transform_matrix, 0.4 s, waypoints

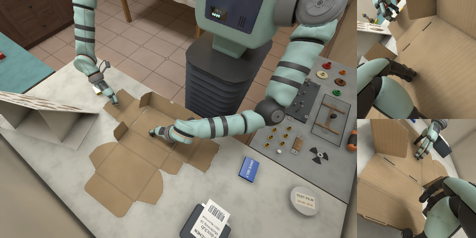R 475 -310 44, 3 9 -100, 27 96 10, 31, tips 12 9 91, 13 69 92, 6 36 63. L 475 -17 13, 1 -2 -100, -22 98 -2, 81, tips 13 8 103, 18 -89 104, 3 -89 105. Base. Camera 660 217 684, -39 -31 -87, -59 80 -2
right matrix: -0.962 0.271 0.033 0.475 0.273 0.958 0.091 -0.310 -0.007 0.096 -0.995 0.044; gripper: 0.031; thumb: 0.012 0.009 0.091; index: 0.013 0.069 0.092; middle: 0.006 0.036 0.063
left matrix: -0.976 -0.216 0.010 0.475 -0.216 0.976 -0.021 -0.017 -0.006 -0.023 -1.000 0.013; gripper: 0.081; thumb: 0.013 0.008 0.103; index: 0.018 -0.089 0.104; middle: 0.003 -0.089 0.105
base: 0.000 0.000 0.000

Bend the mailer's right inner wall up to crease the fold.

right matrix: -0.961 0.274 0.029 0.473 0.276 0.956 0.098 -0.288 -0.001 0.102 -0.995 0.060; gripper: 0.028; thumb: 0.016 0.012 0.090; middle: 0.005 0.036 0.063
left matrix: -0.975 -0.221 -0.004 0.476 -0.221 0.975 0.003 -0.015 0.004 0.003 -1.000 0.004; thumb: 0.013 0.005 0.103; middle: 0.002 -0.091 0.106
